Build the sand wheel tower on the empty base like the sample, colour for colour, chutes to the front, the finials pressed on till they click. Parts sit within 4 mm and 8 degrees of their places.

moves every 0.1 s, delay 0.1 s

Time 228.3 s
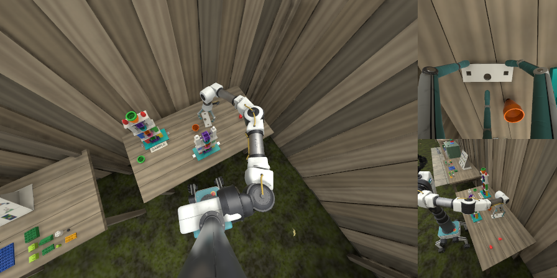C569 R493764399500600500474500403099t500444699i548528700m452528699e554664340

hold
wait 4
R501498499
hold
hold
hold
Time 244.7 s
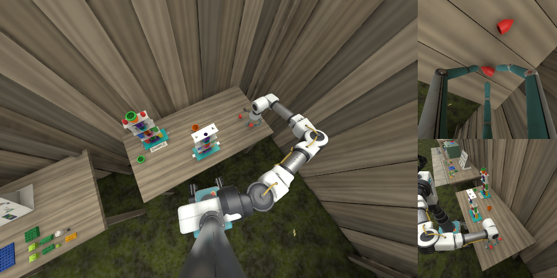C569 R582761382510599506584488553049t500469700i527515699m474515700e618660305

R500518497
R500518498t500502500i498499501m501499500
R499514498t500505499i495498499m505497499
R499509499t500502500i498499500m501500500
hold
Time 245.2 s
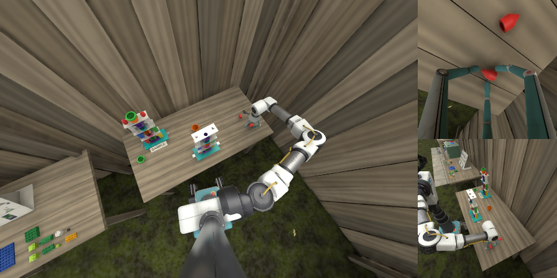C569 R582768382510599506585488551043t500472699i524514699m476513699e617662305

Rm498501500
Rt500499500
Rt500504500i498499500m503498500
Rt500509500i493496500m508496500
Rt500512500i490494500m510494500
Rt500504499i495497499m504497499
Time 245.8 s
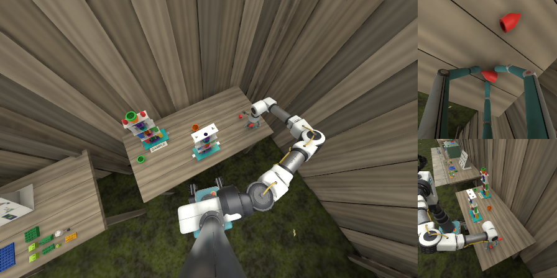C569 R582769382510599506585488551034t500478700i520512699m480512700e617662306

Rt500509497i489494496m511494496
Rt500514495i482490493m518490493
Rt500516494i480488492m521489492
R499495499t500514495
R499490499
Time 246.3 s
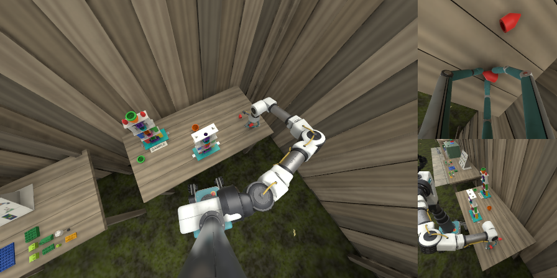C569 R582769382510599507585488551025t500483698i517510699m483510699e617662306

R499483499i480489493
R499477498t500512497
R499477498
R500481498
R500488499
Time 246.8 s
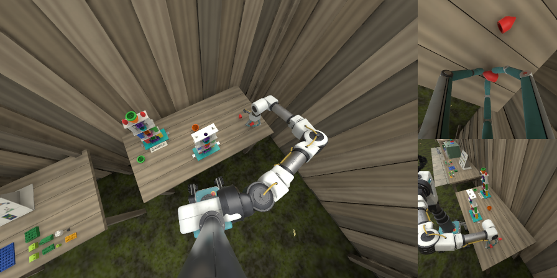C569 R582763382510599507585488551025t500483698i517510699m483510699e618660304

hold
hold
hold
hold
R497493498499500501500
R493487496498501503500i480490492m521489492
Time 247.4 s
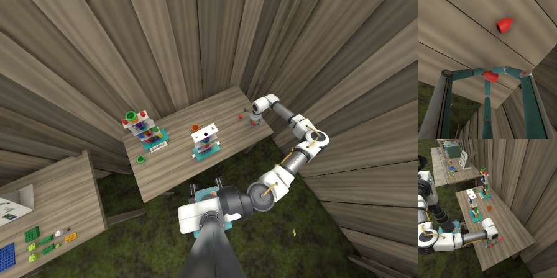C569 R582761382510599506585488551025t500483698i517510699m483510699e618660304

R487475493497501506500
R481464489495501509500
R476453486494500511500
R472446483492500513500
R470441483492500514500e503489496
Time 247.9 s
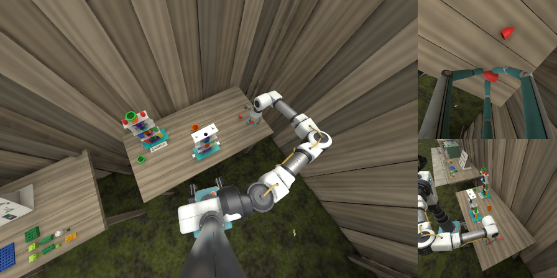C569 R576751379501600502586498551025t500483698i517510699m483510699e619658302

R469440482491500515500e502489497
R468440482491500515500t500512496i479491492e500489500
R468440482491501516500
R468440483491501516500
R468440483491501516500
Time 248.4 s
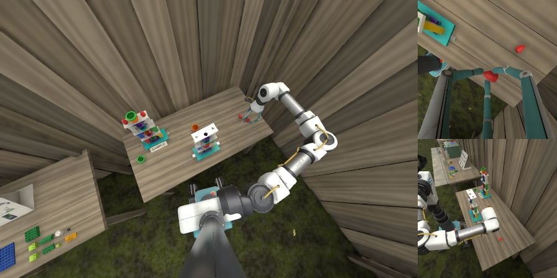C569 R561725371479597489584524549025t500483698i516511699m483510699e621653301

R468440482491500515500
R468440482491500515500
R468441482491500515500
R468442482491500515500
R468442482491500515500t500511497i479490492m522490492e496494504
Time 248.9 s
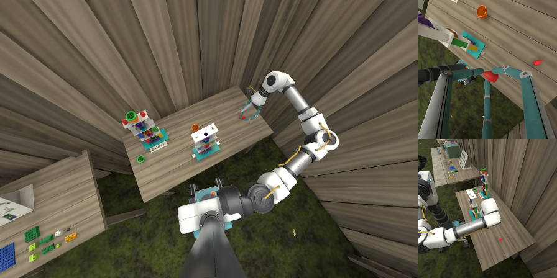C569 R548702364460589479577545544025t500483698i516511699m483510699e620651302

R468442482491501515500e496491505
R466444481491501515500
R464448480491500515500
R459459477491500515500
R455469474491500516500
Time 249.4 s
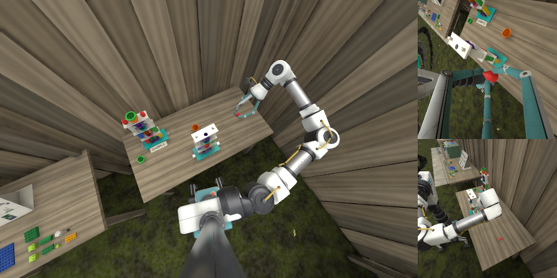C569 R532676355441574468565567536025t500483698i516510699m483510699e618648304

R449482470491500516500
R444492468491501516500
R441499467491501515500e501512500
R439501466491501515500e499513502
R439502466491500515500e498513503
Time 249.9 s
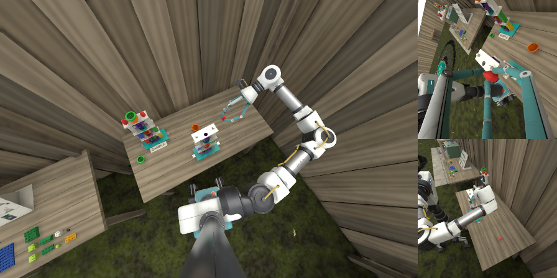C569 R512669344428557461550582528025t500483698i516510699m483510699e618651304

R439503466491500516500m523491492e496516505
R441505467491500515500
R444507469491501514500
R454511474493501511500
R465514480495501509500
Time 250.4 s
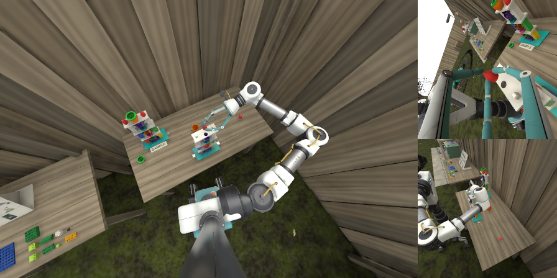C569 R487670331418536455532593516025t500483698i517510699m483511699e615658308

R479515487
R489514493
hold
R498504498500500501500
hold
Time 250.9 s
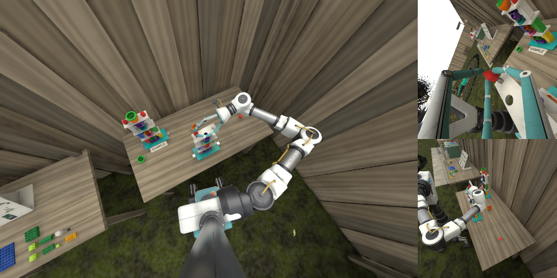C569 R478676326415527454524596512025t500483698i517510699m483511699e613663310

hold
Rt500510497i478491491
hold
R499499498
R499500497500500499500
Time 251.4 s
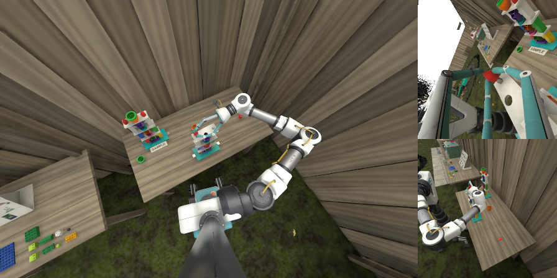C569 R478676326415526454524596512025t500483698i517510698m483511699e613664310

R500501496
R500503496
R500504496
R499505497
R499506498
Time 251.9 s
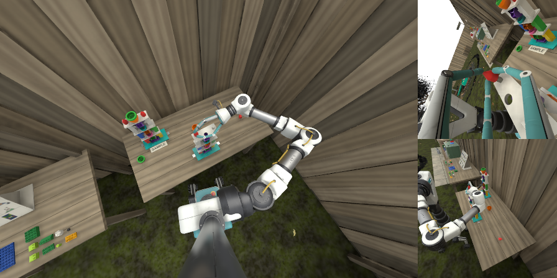C569 R478677325415527454524596512025t500483698i517510698m483511699e614664309

R499506498
R499506499
R499506499e501500499
R499507499e501500499
R499506499
